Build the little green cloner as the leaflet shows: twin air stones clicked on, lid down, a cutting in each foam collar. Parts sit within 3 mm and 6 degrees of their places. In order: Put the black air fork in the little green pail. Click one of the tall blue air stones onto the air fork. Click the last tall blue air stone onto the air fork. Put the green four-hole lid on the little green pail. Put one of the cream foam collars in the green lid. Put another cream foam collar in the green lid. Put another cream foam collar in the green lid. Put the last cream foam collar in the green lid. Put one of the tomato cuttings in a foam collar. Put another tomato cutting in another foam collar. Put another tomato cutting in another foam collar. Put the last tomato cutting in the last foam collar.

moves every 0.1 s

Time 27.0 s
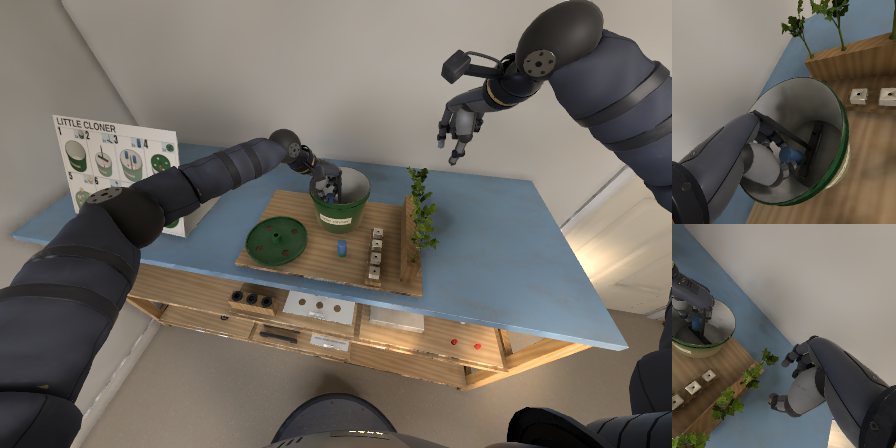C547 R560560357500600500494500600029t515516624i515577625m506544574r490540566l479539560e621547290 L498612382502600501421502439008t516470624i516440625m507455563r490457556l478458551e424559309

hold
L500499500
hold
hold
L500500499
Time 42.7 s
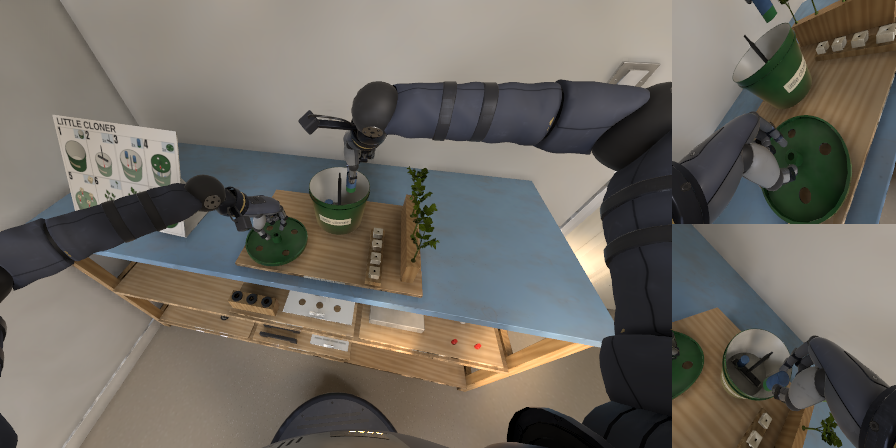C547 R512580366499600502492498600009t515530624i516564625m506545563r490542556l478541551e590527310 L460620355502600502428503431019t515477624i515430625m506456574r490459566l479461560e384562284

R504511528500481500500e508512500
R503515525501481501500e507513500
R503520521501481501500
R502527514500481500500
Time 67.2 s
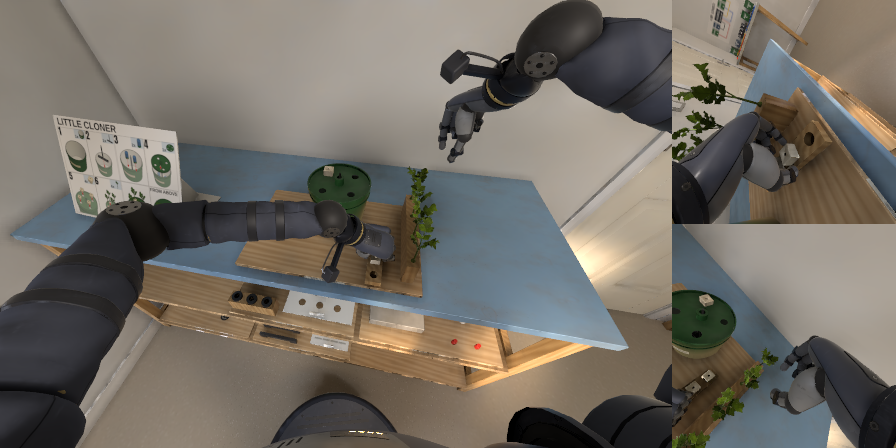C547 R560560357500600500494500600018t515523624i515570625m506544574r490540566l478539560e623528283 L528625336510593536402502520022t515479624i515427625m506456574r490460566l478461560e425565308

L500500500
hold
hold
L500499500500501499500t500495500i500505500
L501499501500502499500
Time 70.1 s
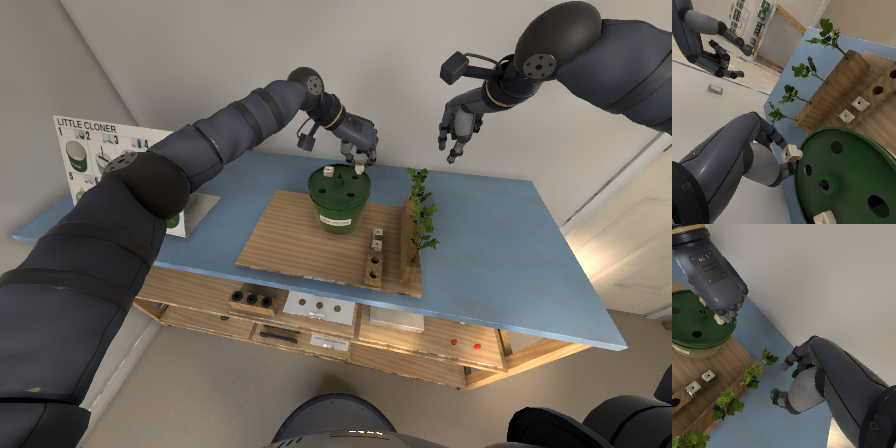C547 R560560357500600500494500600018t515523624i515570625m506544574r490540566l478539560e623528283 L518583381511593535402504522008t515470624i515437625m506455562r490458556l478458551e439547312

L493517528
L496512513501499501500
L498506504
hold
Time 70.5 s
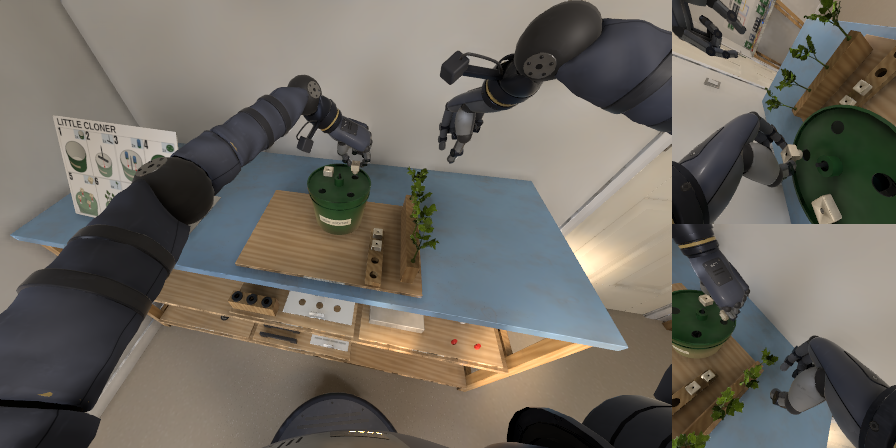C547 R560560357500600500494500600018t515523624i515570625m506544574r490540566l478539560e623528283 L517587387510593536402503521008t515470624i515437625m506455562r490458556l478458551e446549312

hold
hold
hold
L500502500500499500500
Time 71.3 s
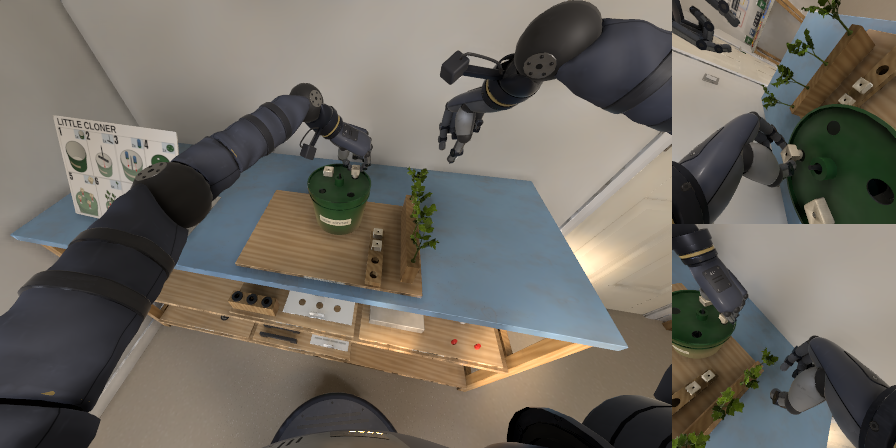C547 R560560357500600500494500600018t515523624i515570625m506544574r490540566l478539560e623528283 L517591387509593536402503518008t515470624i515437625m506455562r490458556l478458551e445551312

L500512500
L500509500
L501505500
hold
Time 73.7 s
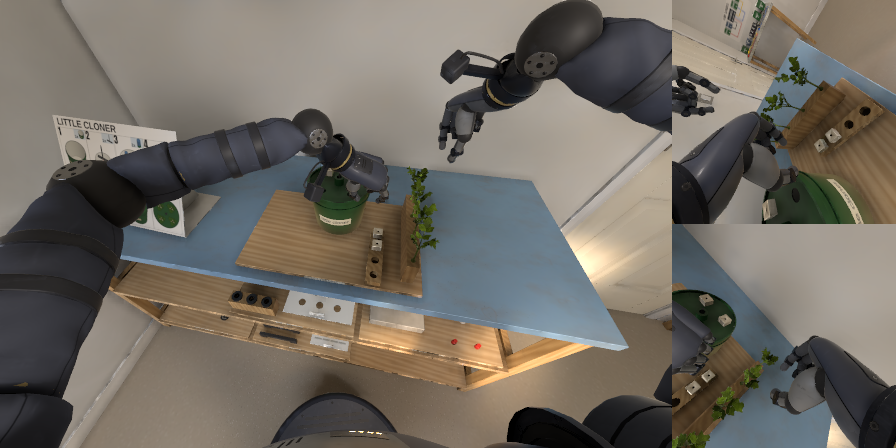C547 R560560357500600500494500600018t515523624i515570625m506544574r490540566l478539560e623527283 L523592353509593536402502519021t515479624i515428626m506456574r491460565l479461560e423548309

L524540481
L521543484500501499500
L514547489
L506548495e507523499
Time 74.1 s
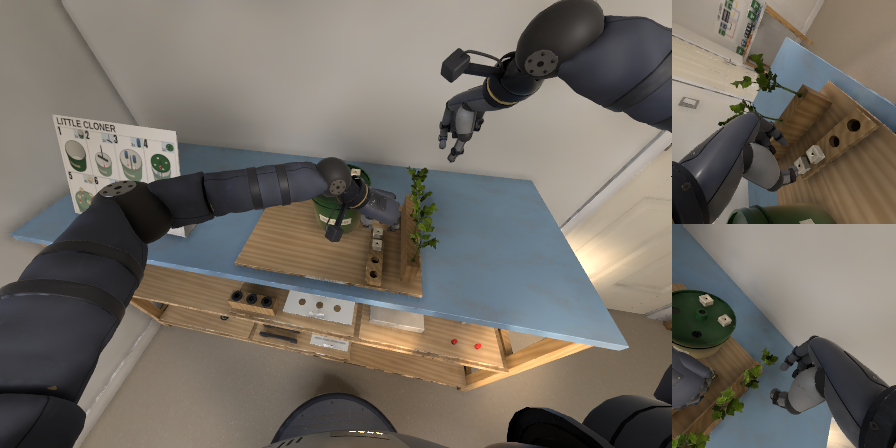C547 R560560357500600500494500600018t515523624i515570625m506544574r490540566l478539560e623527283 L531612347510593536402503520021t515479624i515428626m506456574r490460566l479461560e428558310

L502541498
L500531500
L500520500
L500512500
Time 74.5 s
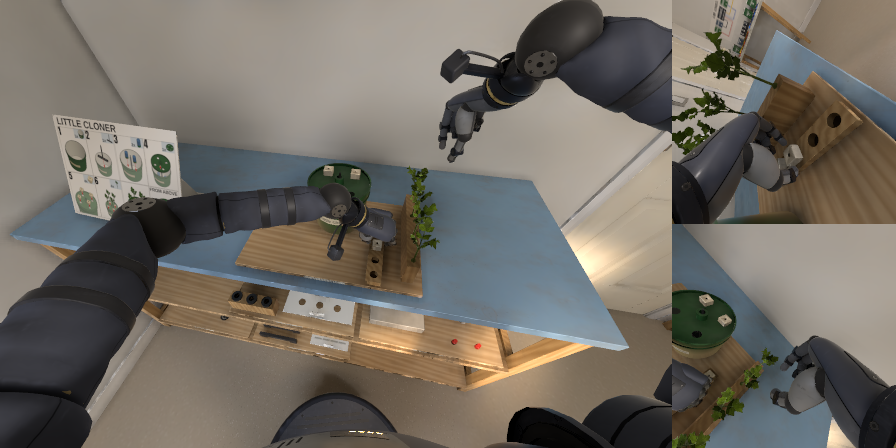C547 R560560357500600500494500600018t515523624i515570625m506544574r490540566l478539560e623528283 L531624347510593536402503520021t515479624i515428626m506456574r490460566l479461560e430565309

hold
L499501500
hold
hold
hold
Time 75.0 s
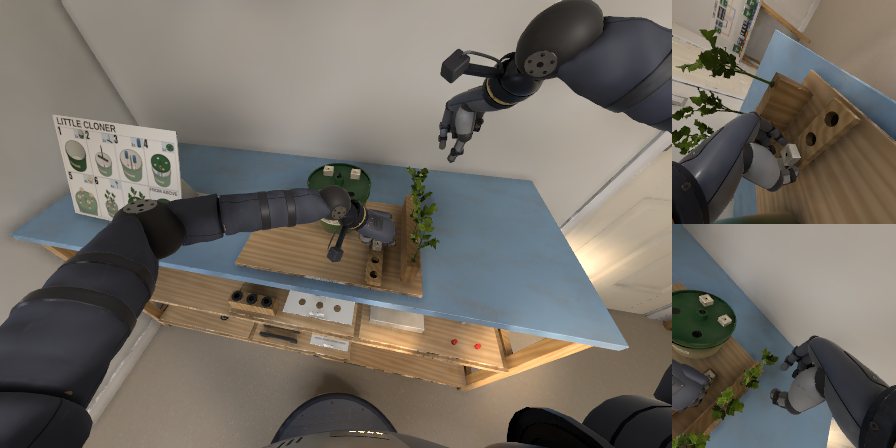C547 R560560357500600500494500600018t515523624i515570625m506544574r490540566l478539560e623528283 L531624347510593536402503520021t515479624i515428626m506456574r490460566l479461560e430566309

L500500499500500501500t500495500i500505500
L499500499
Li500506500
L499499500500501500500t500496500i500506500
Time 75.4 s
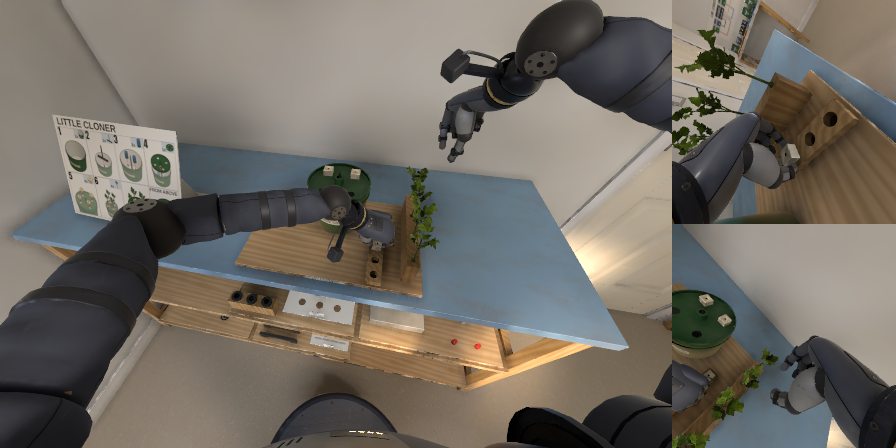C547 R560560357500600500494500600018t515523624i515570625m506544574r490540566l478539560e623528283 L531625347510593536402502521014t515474624i515433626m506456574r490460566l479461560e430565309

Lt500496500i500506500
L500500500500500500500t500499500i500501500
Lt500496499i500506498l500500499
Lt500492498i501510497m500500497r500500498l500500497
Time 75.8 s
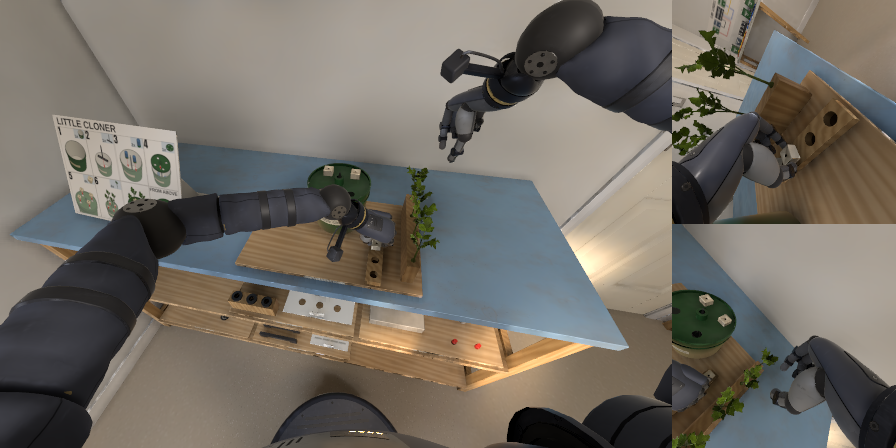C547 R560560357500600500494500600018t515523624i515570625m506544574r490540566l478539560e623528283 L531624347510593536402502521011t515473624i515436625m506456574r490460565l479461559e430565309

Lt501488497i502513496r500500497
L500499500t501488497m500500497l501500497
L500492500t501487497i502512497m500500497r500500497l501499498
L500483500m500500497r499500497l501499498
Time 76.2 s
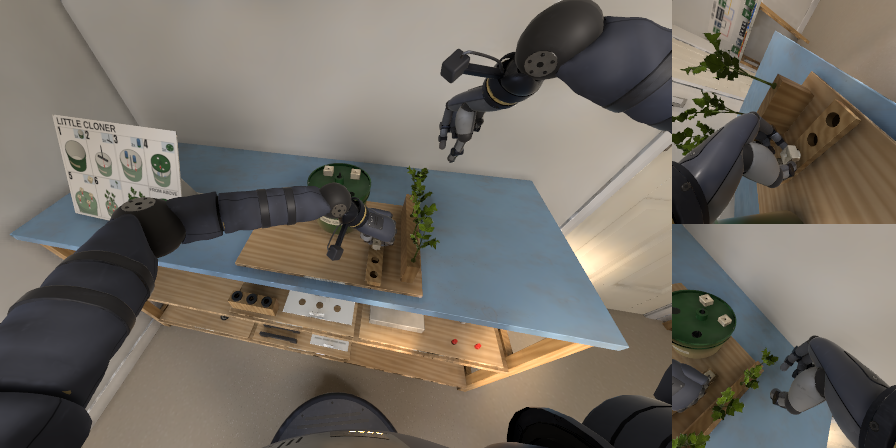C547 R560560357500600500494500600018t515523624i515570625m506544574r490540566l478539560e623528283 L531622347510593536402502521009t515471624i516438625m507456570r491460562l479460556e430565309

L499473501m500500497l500500498
L497466501m500500497r500500497l500500498e495480502
L493458504e491475501
L488453507m500500497r500499497l500499498e489474500
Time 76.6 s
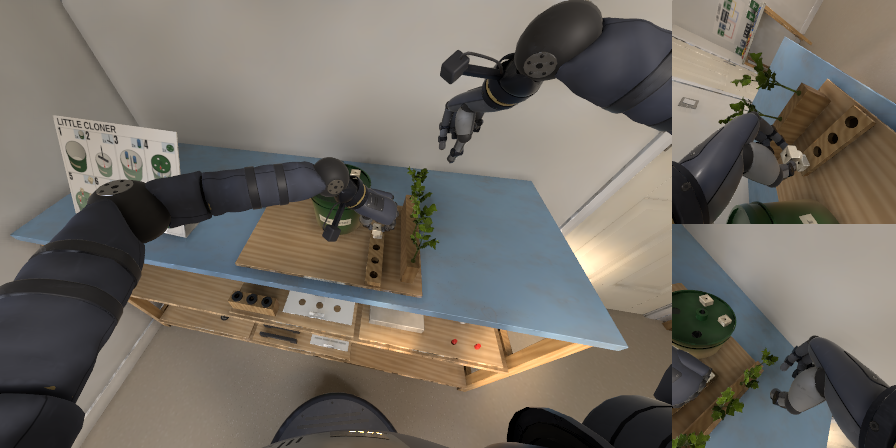C547 R560560357500600500494500600018t515523624i515570625m506544574r490540566l478539560e623528283 L529609348510593536402502521008t515471624i516438625m507456567r490460559l479460553e428557310

L484452507
L479455506m500500497l500499498
L470462504
L461470501m500499498r500499499l500499499
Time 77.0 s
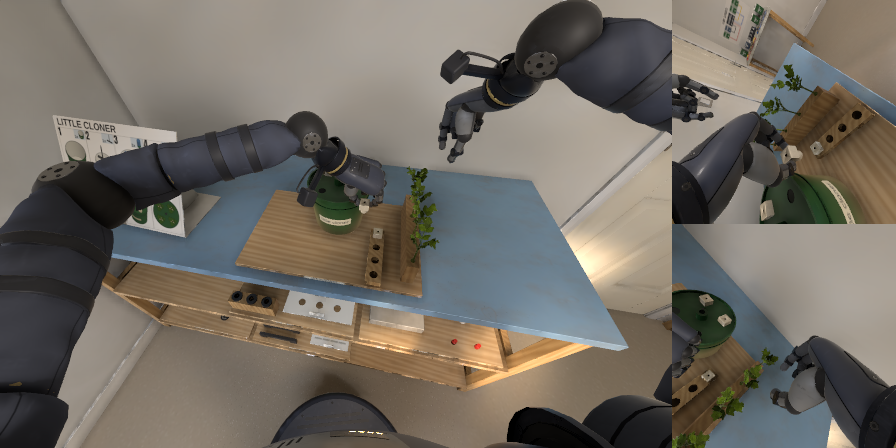C547 R560560357500600500494500600018t515523624i515570625m506544574r490540566l478539560e623528283 L517588350510593536402502521008t515471624i516438625m507456563r490459557l478459551e420548308

L455479502e465492486
L453487506e467495485
L460493520r499499499
L469497534
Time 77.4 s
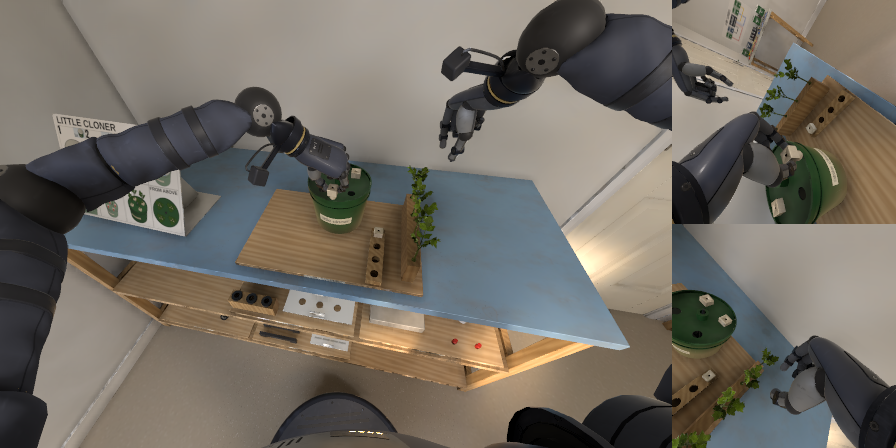C547 R560559357500600500494500600018t515523624i515570625m506544574r490540566l478539560e624527283 L500582357510593536402502521009t515471624i516438625m507455562r490458556l478458551e408546303

L477502544
L484506544
L492509528
L497509510
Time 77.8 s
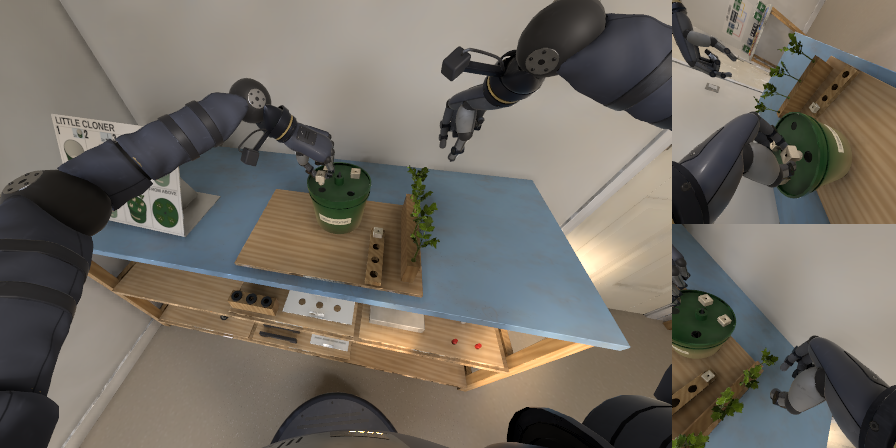C547 R560559357500600500494500600018t515523624i515570625m506544574r490540566l478539560e623527282 L494585371510593535402503521009t515471624i516438625m507455562r489457556l478458551e412550305

L499506500
hold
L500500500
hold
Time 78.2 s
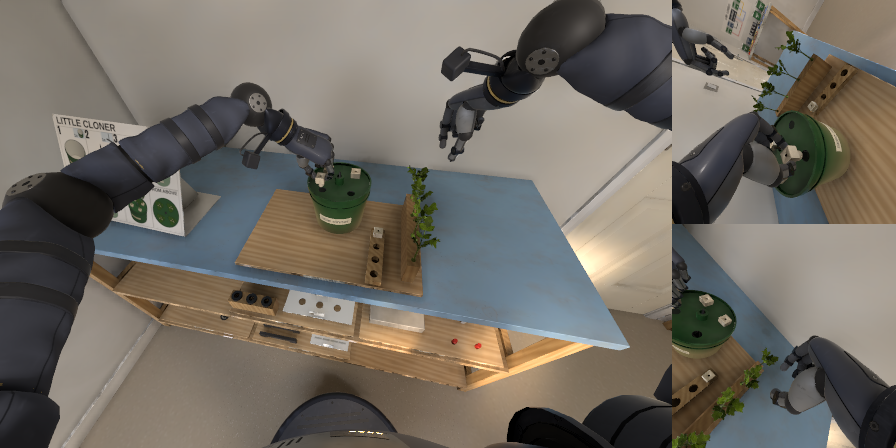C547 R560559357500600500494500600018t515523624i515570625m506544574r490540566l478539560e623527283 L493586371510593536402502521009t515471624i516438625m507455562r489457556l478458551e412550305

hold
hold
hold
L501502500500499500500
L501505501e500498500
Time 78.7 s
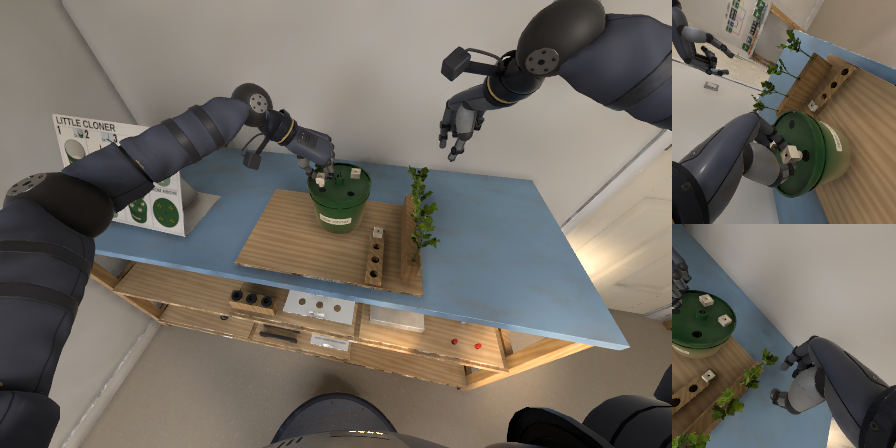C547 R560559357500600500494500600018t515523624i515570625m506544574r490540566l478539560e623527283 L494587371509593536402502520009t515471624i516438625m507455562r489457556l478458551e412551305

L502509501500499500500
L501511501
L501513500500499500500
L500512500
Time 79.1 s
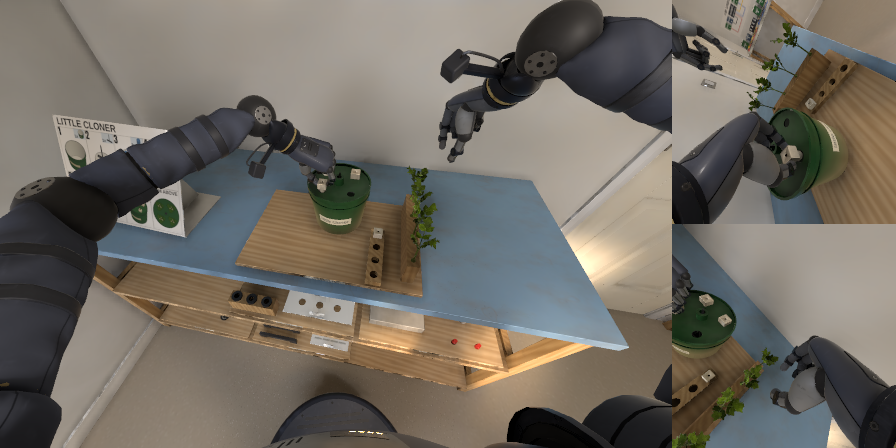C547 R560560357500600500494500600018t515523624i515570625m506544574r490540566l478539560e623528283 L494591372509593536402502519009t515471624i516438625m507455562r489457556l478458551e412552305

L500509499
L500506500
hold
hold
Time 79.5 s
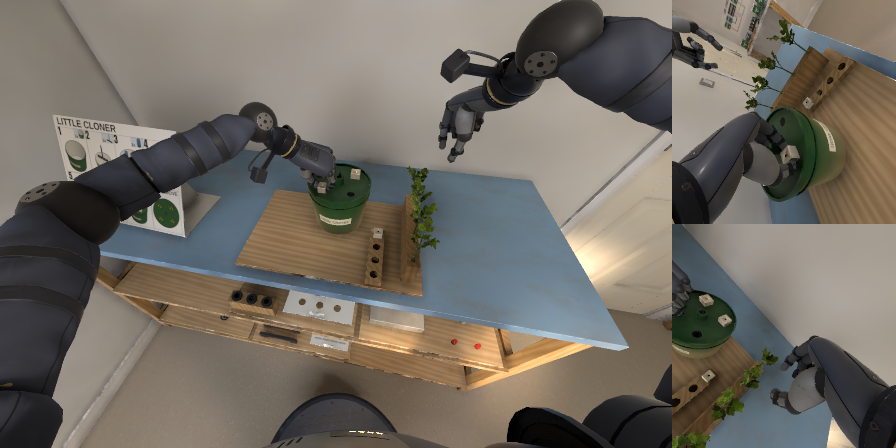C547 R560560357500600500494500600018t515523624i515570625m506544574r490540566l478539560e623528283 L494594372509593536402502519009t515471624i516438625m507455562r489457556l478458551e412554305

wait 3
Lt501494498i501506498
L500499500t501500500i500501500
Lt500502500i500499500
L500498500t500502500i500497500
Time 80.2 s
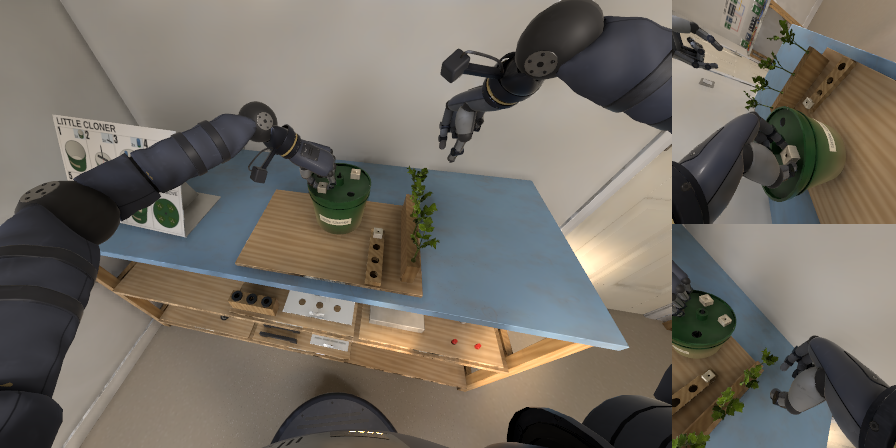C547 R560560357500600500494500600018t515523624i515570625m506544574r490540566l478539560e623528283 L494594372509593536402502519012t515473624i516436626m507455562r489457556l478458551e412554305

L500489499t500503500i500496500
L500477498t500507500i500491500m500501503r500501502l500501501
L502466494501500500500t500506500m500501506r500502506l501503503
L505462486t500503500i500496500r500501505l500501504e494479497
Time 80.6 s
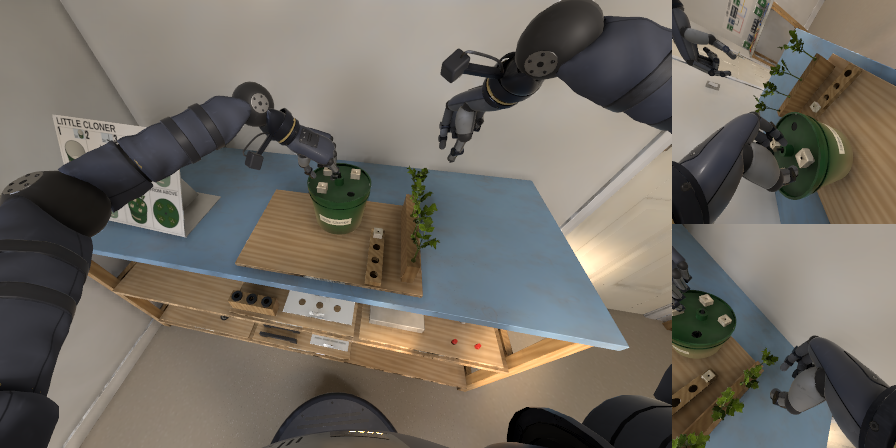C547 R560560357500600500494500600018t515523624i515570625m506544574r490540566l478539560e623527283 L495585370509593537402502519021t515479624i516429626m507456565r490459558l478459552e412550305

L511475472502500499500m500500506l500501503e489483495
L517495459m499500506r500500502l501501505e484493492
L521511455501501500500r500500502e487499493
L524516460502501500500m500500503r500500502l501500504
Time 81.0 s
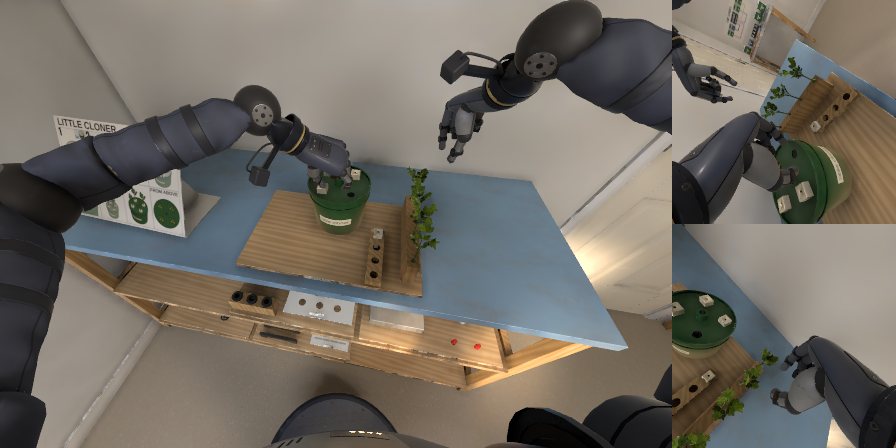C547 R560560357500600500494500600018t515523624i515570625m506544574r490540566l478539560e623527283 L502582353510591540402502519022t515479624i516428626m506456573r490459563l479461558e407545303

L529527473r500500502
L534532487501500499500m500500501r500500502
L535537499501500499500r500500502
L534538508
